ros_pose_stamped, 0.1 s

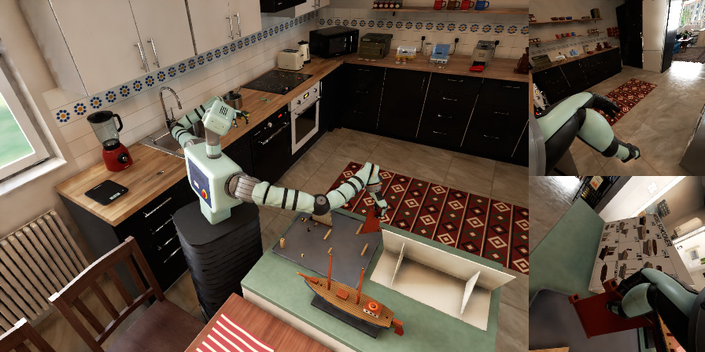R 521 -555 157, -14 5 -99, -14 -99 -3, 0, tips 14 35 104, 18 47 106, 4 42 103. L 403 402 299, 0 -57 -82, -100 0 0, 62, tips 13 -2 105, 20 -77 106, 5 -77 106. Base. Camera -430 -1172 1164, 42 69 -58, 82 -56 -7
right_pose: {position: {x: 0.5213, y: -0.5552, z: 0.1573}, orientation: {x: -0.995, y: 0.070, z: 0.074, w: 0.018}}
right_gripper: {position: 0.0000}
right_thumb: {thumb_x: 0.0141, thumb_y: 0.0351, thumb_z: 0.1037}
right_index: {index_x: 0.0184, index_y: 0.0466, index_z: 0.1057}
right_middle: {middle_x: 0.0037, middle_y: 0.0423, middle_z: 0.1026}
left_pose: {position: {x: 0.4027, y: 0.4016, z: 0.2985}, orientation: {x: 0.673, y: -0.676, z: 0.213, w: 0.211}}
left_gripper: {position: 0.0622}
left_thumb: {thumb_x: 0.0129, thumb_y: -0.0020, thumb_z: 0.1046}
left_index: {index_x: 0.0196, index_y: -0.0769, index_z: 0.1057}
left_middle: {middle_x: 0.0051, middle_y: -0.0768, middle_z: 0.1055}
base: {forward: 0.0000, left: 0.0000, turn_left: 0.000}

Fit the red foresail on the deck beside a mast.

right_pose: {position: {x: 0.4979, y: -0.5630, z: 0.1642}, orientation: {x: -0.997, y: 0.000, z: 0.074, w: 0.021}}
right_thumb: {thumb_x: 0.0121, thumb_y: 0.0502, thumb_z: 0.0967}
right_index: {index_x: 0.0177, index_y: 0.0392, index_z: 0.1029}
right_middle: {middle_x: 0.0041, middle_y: 0.0355, middle_z: 0.0986}
left_pose: {position: {x: 0.4028, y: 0.4015, z: 0.2986}, orientation: {x: 0.673, y: -0.676, z: 0.213, w: 0.210}}
left_gripper: {position: 0.0625}
left_thumb: {thumb_x: 0.0130, thumb_y: -0.0015, thumb_z: 0.1050}
left_index: {index_x: 0.0195, index_y: -0.0770, index_z: 0.1057}
left_middle: {middle_x: 0.0050, middle_y: -0.0769, middle_z: 0.1055}
